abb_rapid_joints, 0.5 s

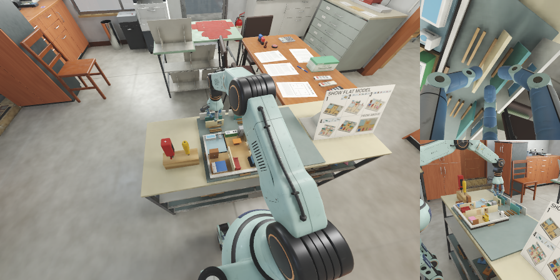R joints -6 60 59 -1 57 6, 650 65 102, 0 -1 -100, 100 1 0, 25, tips 0 -21 146, 18 11 147, -17 10 146. Torso joints 314. Base. Camera 39 198 774, 55 -9 -83, -17 -99 0
MoveAbsJ [-5.8,59.5,58.7,-1.1,57.3,5.8], vmax, fine, tool0;
g_MoveTo 25.2;
Set_thumb [0.0,-20.8,146.3];
Set_index [17.9,10.8,146.6];
Set_middle [-17.5,10.0,146.2];
Set_torso [313.5];
Set_base [0.0,0.0,0.0];

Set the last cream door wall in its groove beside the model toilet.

MoveAbsJ [-5.6,60.7,58.3,-0.5,56.2,5.4], vmax, fine, tool0;
g_MoveTo 25.6;
Set_index [17.1,10.1,146.8];
Set_middle [-16.9,10.2,146.2];
